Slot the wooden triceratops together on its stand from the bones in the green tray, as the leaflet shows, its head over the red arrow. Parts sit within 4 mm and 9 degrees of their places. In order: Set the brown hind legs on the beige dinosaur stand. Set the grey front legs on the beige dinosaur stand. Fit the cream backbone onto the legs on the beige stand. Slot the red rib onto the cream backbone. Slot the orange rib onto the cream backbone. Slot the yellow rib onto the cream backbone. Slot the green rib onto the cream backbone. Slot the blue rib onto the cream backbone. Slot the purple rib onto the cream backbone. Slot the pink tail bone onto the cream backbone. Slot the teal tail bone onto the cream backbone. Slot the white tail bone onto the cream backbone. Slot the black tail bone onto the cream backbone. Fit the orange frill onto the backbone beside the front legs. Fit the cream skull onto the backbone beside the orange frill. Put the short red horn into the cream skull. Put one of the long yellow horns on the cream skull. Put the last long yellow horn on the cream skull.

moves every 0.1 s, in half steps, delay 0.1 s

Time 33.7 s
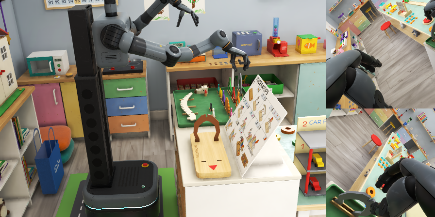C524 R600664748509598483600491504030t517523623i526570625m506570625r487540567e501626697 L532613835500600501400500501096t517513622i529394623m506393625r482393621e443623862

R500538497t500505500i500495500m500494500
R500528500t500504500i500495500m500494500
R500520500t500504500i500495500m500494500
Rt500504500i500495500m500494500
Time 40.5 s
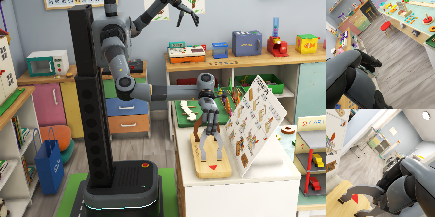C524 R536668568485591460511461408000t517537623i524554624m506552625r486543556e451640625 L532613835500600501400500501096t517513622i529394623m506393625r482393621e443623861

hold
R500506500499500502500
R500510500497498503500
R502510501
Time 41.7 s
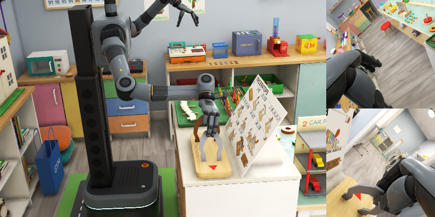C524 R536670568484593466512468406000t517537623i524554624m506552625r486543556e452640625 L532613835500600501400500501096t517513622i529394623m506393625r482393621e443623861

R499500489511500499500
R499502489510500498500
R499504489508500499500
R501502493
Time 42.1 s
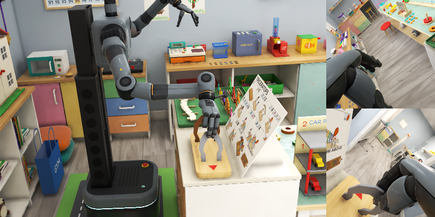C524 R536670566484595473512475404000t517537623i524554624m506552625r486543556e453639625 L532613835500600501400500501096t517513622i529394623m506393625r482393621e443623861

R500502497
hold
hold
R499504486510500501500
R499506473520500501500
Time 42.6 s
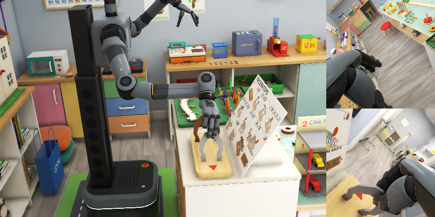C524 R536670565484595474512475404000t517537623i524554624m506552625r486543556e453639625 L532613835500600501400500501096t517513622i529394623m506393625r482393621e443623861

R501508472521500500500
R501508477517500499500
R500508487511500499500
R500506494
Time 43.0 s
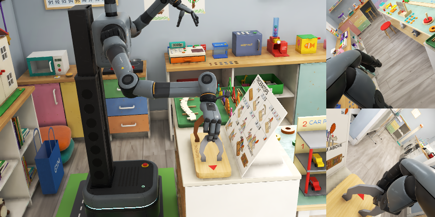C524 R536671560484598489512490401000t517537623i524554624m506552625r486543556e457636625 L532613835500600501400500501096t517513622i529394623m506393625r482393621e443623861

R498506499
R500506500
hold
hold
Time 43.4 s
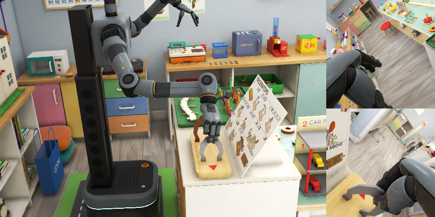C524 R536672560484598489512491401000t517537623i524554625m506552625r486543556e457636625 L532613835500600501400500501096t517513622i529394623m506393625r482393621e443623861

Rt502521492i499489496m500489494
Rt501507498i500496499m500496498
Rt500499500i500501500m500501500
Rt500499500
Rt500499500i500502500m500502500
Rt500498500i500502500m500502500
Rt500495500i501506500m500507500r500499502
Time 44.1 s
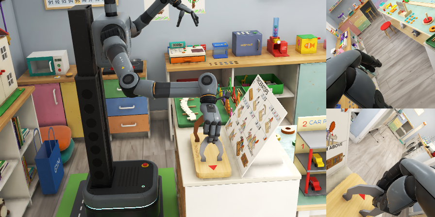C524 R536672560484598489512491401004t517535623i524556625m506554625r486543556e457636625 L532613835500600501400500501096t517513622i529394623m506393625r482393621e443623861

Rt500493500i501507500m500509500r500499505
Rt500496500r500499505
Rt500499500m500504500r500499505
R500498500t500501500r500499505
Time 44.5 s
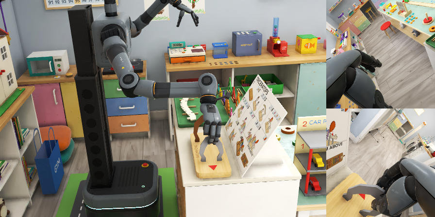C524 R536672560484598489512491401018t517529623i525563625m506563625r487542560e457636625 L532613835500600501400500501096t517513622i529394623m506393625r482393621e443623861

R500478500r500499505
R500458500e498480487
R500448500
R500454500
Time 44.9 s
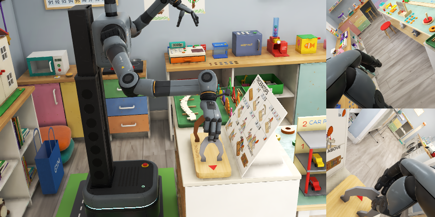C524 R536666560484598489512491401018t517530623i525564625m506564625r487541566e457633623 L532613835500600501400500501096t517513622i529394623m506393625r482393621e443623861

R500472500
hold
hold
hold
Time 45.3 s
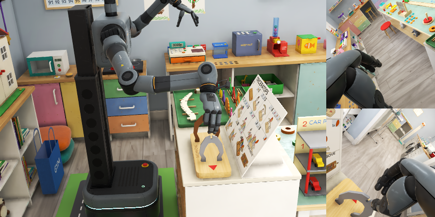C524 R536661560484598489512491401018t517530623i525564625m506564625r487541566e457632622 L532613835500600501400500501096t517513622i529394623m506393625r482393621e443623861

hold
Lr501508501
Lr503537497
Lr505563472
Lr504556453
Lr502530451
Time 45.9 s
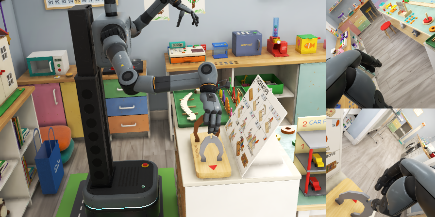C524 R536661560484598489512491401018t517530623i525564625m506564625r487541566e457632622 L532613835500600501400500501096t517513622i529394623m506393625r486444608e443623861

hold
Lr500500489
Lr500499496
L500504500
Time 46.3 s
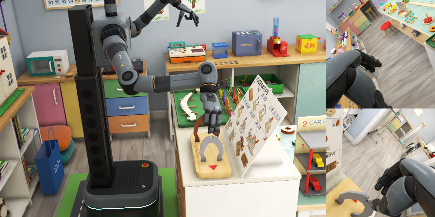C524 R536661560484598489512491401018t517530623i525564625m506564625r487541566e457632622 L532613835500600501400500501096t517513622i529394623m506393625r487460568e443623861

L503514500499498502500
L507530498497496503500e505514494
L514550496498494506500e510526488
L519568490496492507500e513538482
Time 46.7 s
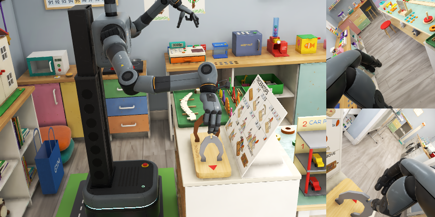C524 R536661560484598489512491401018t517530623i525564625m506564625r487541566e457632622 L533617835498600500400498499096t517513622i529394623m506393625r487459567e443626860

L521588481495492512500e515544476
L522602469497492513500e518552470
L522614453497492513500e517558462
L519622435498494511500e518564452
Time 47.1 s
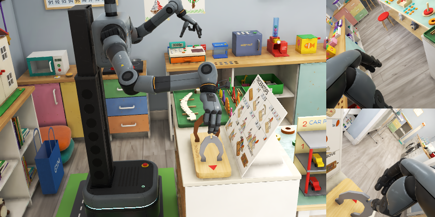C524 R536661560484598489512491401018t517530623i525564625m506564625r487541566e457632622 L537637830489599496401489493096t517513622i529394623m506393625r487459567e447638854

L513626414500498513500e518568442
L504624390501502511500e519568435
L498612370503504508500e519564429
L489600353503508505500e518560421
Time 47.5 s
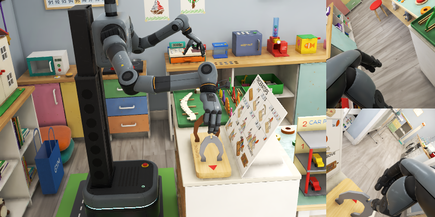C524 R536661560484598489512491401018t517530623i525564625m506564625r487541566e457632622 L539663809480598496402480492096t517513622i529394623m506393625r487459567e450652840

L480582338504512501500e515554415
L471562331504514495500e513548414
L464542327502516491500e510542414
L457520332499518489500e509534416
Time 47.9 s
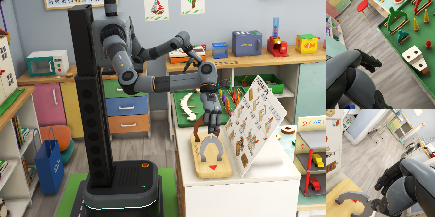C524 R536661560484598489512491401018t517530623i525564625m506564625r487541566e457632622 L535679774480598501402480500096t517513622i529394623m506393625r487459567e454663821

L452504341499518486500e505524420
L449492356497516485500e503518426
L449480375497516485500e501514435
L452476393496514486500e501510443
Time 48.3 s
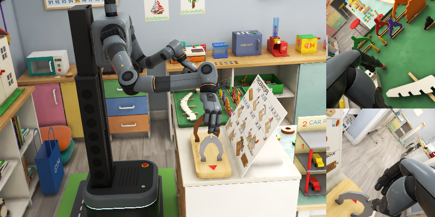C524 R536661560484598489512491401018t517530623i525564625m506564625r487541566e457632622 L526679741491600503401491512096t517513622i529394623m506393625r487459567e454667805

L459478415496512486500e501506456
L470482440496508489500e500504469
L482488463497506495500e500502479
L490496484
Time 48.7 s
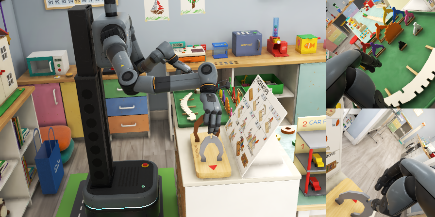C524 R536661560484598489512491401018t517530623i525564625m506564625r487541566e457632622 L519674724501600501402500520096t517513622i529394623m506393625r487459567e455668798

hold
hold
hold
hold
hold
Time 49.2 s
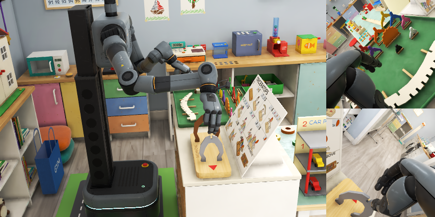C524 R536661560484598489512491401018t517530623i525564625m506564625r487541566e457632622 L518673723501600501402500521096t517513622i529394623m506393625r487459567e454668798

L500504500
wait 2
L500504500t500499500m500501500
L500518500t500494502i499506501m500506500e507496516
L499536502t500489502i499511501m500512500e503498524
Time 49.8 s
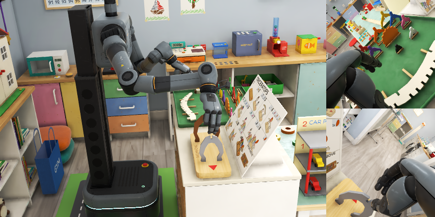C524 R536661560484598489512491401018t517530623i525564625m506564625r487541566e457632622 L518674723501600501402500520096t517513622i529394624m506393625r487459567e455668799

L500552503t500486502i499511501m500512500
L499562502t500489500i499512500m500512500
L500556500t500491499i499512500m500512500
L500542500t500491499i499511500m500512500
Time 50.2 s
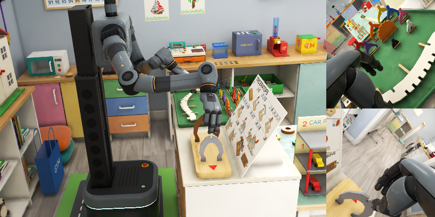C524 R536661560484598489512491401018t517530623i525564625m506564625r487541566e457632622 L518685724500600501402500521073t517498624i528409625m506408625r487459567e452668803

L500522500498500499500t500497500i500501500m500502500
L499508502t500487500i500505500m500506499r500500498
Lt500496500i500502500m500502500r500501500
Lt500492500i500505500m500505500r500500499
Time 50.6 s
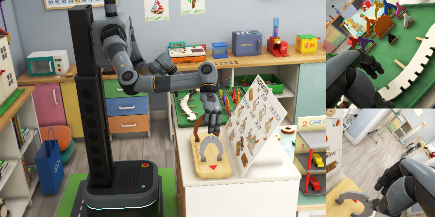C524 R536661560484598489512491401018t517530623i525564625m506564625r487541566e457632622 L518689723501600500402501521055t517488624i527417625m506417624r487459566e451668804

L500504500t500501500i500502500r500500501
L501514498500498500500t500497500i500505500m500505500
L501526498502498501500t500497500i500505500m500505500
L501534498502498501500t500496500i500505500m500505500
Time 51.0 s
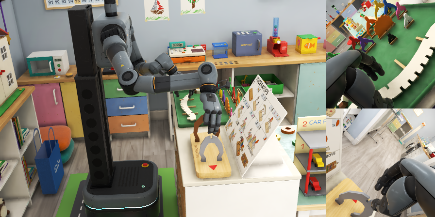C524 R536661560484598489512491401018t517530623i525564625m506564625r487541566e457632622 L518690723501600500402501520049t517486624i527420625m506420624r487460566e451669804

L500534500t500496500i500505500m500505500
L500528500t500496500i499506500m500505500
L500520500t500496500i499506500m500505500
L500512500t500496500i499506500m500505500
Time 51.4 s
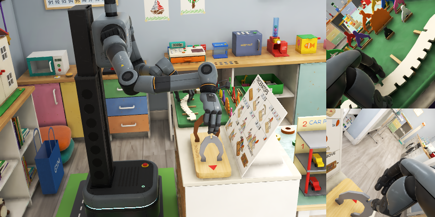C524 R536661560484598489512491401018t517530623i525564625m506564625r487541566e457632622 L518696723501600501402500519036t517480624i526428625m506428624r487460567e449669804

Lt500496500i500501500m500505500
Lt500498500i500503500m500501500
Lt501486497i499508498m500505498r500500498
Lt502475493i499514496m500510496r500500497
Lt503470490i499516495m500513495
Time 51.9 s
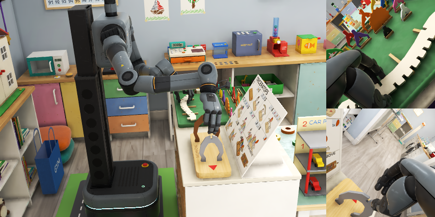C524 R536661560484598489512491401018t517530623i525564625m506564625r487541566e457632622 L518697723501600501402500519030t517478624i526431625m506431624r487460565e449669804

Lr500500497
Lt503470490i499517495m500514495r500500497
Lt503471491
L500500500r500500497
L500490500
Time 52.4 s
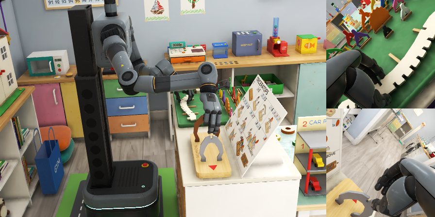C524 R536661560484598489512491401018t517530623i525564625m506564625r487541566e457632622 L518697723501600501402500519029t517477623i526431625m506431624r487460561e449669804

L500476500e511498499
L500464500r500499497
L500456500
L500458500
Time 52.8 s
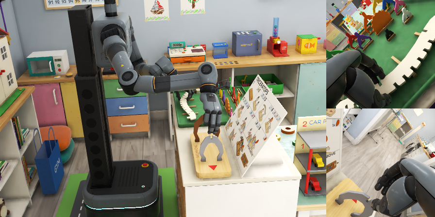C524 R536661560484598489512491401018t517530623i525564625m506564625r487541566e457632622 L518691723501600501402500519029t516477623i526431625m506431624r487459558e451668803

L500464500
L500480500t504470490r500498499
L500494500
hold
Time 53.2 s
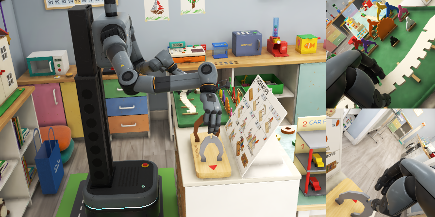C524 R536661560484598489512491401018t517530623i525564625m506564625r487541566e457632622 L518685723500600501402500519029t516477623i526431625m506431624r487458557e452668802

hold
R505476507t500497500i500502500m500502500 L518486507493502505500
R508450518498496499500t500493500i501507500m500507500 L538470514485504511500
R512436544493488496500 L556452521479508516500e533488505
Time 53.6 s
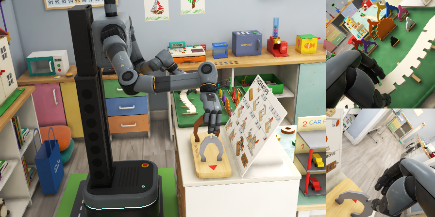C524 R537657561485598489512491401020t517529624i525565625m506565625r487541566e458631622 L521682724498600498402498520029t517477623i526431625m506431624r486457556e454668802

R510438574487482497500 L566444528473510519500e555478518
R507452596483476496500 L572436530472510521500e564474515
R505470607481472494500 L575436530472508521500
R504482612481470494500 L573436528470508522500
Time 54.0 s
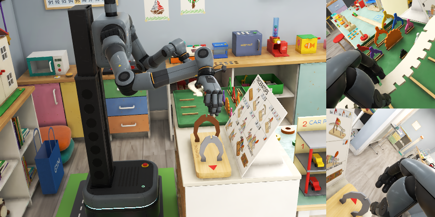C524 R539646574489597479524482405031t517523623i526571625m506571625r487541566e452633621 L532672728485597482404490527029t517477623i526431625m506431624r486457556e463664804

R504484612481468494500e464512498 L573438526470510522500e564464499
R504484612481468494500e471504497 L574440527473510522500e572454511
R503482613481468494500e480504499 L575438530473508522500e570452505
R503484613481468494500e487502500 L575438530470508522500
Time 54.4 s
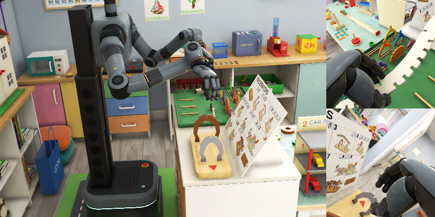C524 R540641600503592462546465418032t517523623i526571625m506571625r487541566e443636621 L550656734465586462410480538029t517477623i526431625m506431624r486457556e479655804

R504484612481468494500e494498498 L573440526470508522500
R506484610480468493500e500496497 L573440526472508521500
R506484610480468493500e510494498 L570444526473508519500
R504482612481470494500e520494498 L556454521479506516500
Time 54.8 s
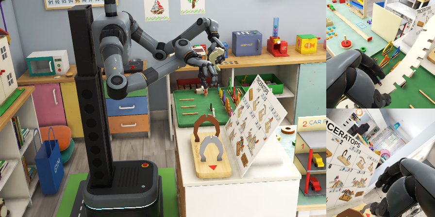C524 R541637621516586451559452435032t517523623i526571625m506571625r487541566e442636621 L563644739451571450416476548029t517477623i526431625m506431624r486457556e490646802

R503482610481470494500e526494501 L539468515485504511500
R503482610481468492500e530494502 L522482508490502505500
R504484609481468492500
R504484609481468494500
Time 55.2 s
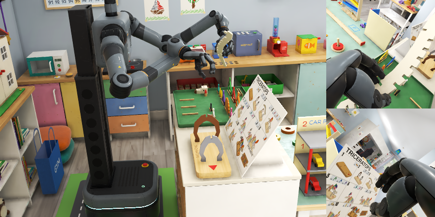C524 R542632644532577444569441458032t517523623i526571625m506571625r487541566e447635621 L571635742443559444420475555029t517477623i526431625m506431624r486457556e498636800

R506482610481466494500
R506482610480466493500e550500519
R504484612480468493500e556500521
R504484609480468493500e556502527
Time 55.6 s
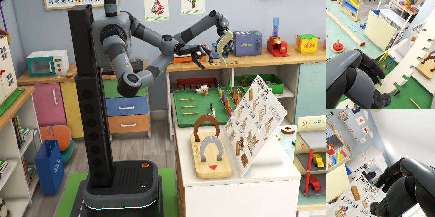C524 R544627668549566443572433484032t517523623i526571625m506571625r487541566e456636624 L571635742443559443420475554029t517477623i526431625m506431624r486457556e498636800

R504484609480466493500e555504531
R504484609480466493500e555502534
R506482610480468493500e557502538 Lt505470490
R507482609481468494500e556498540
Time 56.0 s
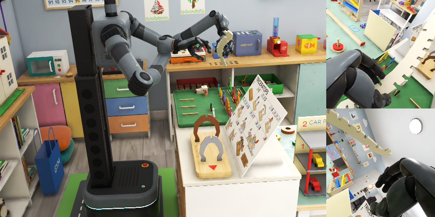C524 R545622694567553448568429515032t517523623i526571625m506571625r487541566e471637633 L571635742443559443420475554029t517477623i526431625m506431624r486457556e498636800

R507484609481466494500e553494540
R505484607480466493500e551492539
R507484606480466493500e550488540
R527492594481468494500e544482532
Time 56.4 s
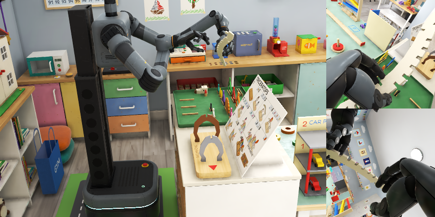C524 R546617717580542458558430541032t517523623i526571625m506571625r487541566e482636642 L571636742443560443420475554029t518477623i526431625m506432624r486457556e498636800

R546502576482472493500e534478521
R554512538488482495500e517480504
R550516506496490499500e505484494
R531514495
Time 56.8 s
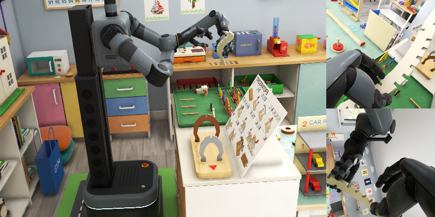C524 R556617730588535467548433556032t517523623i526571625m506571625r487541566e486632644 L572635742443559443420475554029t518477623i526431625m506432624r486457556e497636800

R511506496
hold
hold
R521508491500496503500t500503500i500496500m500496500
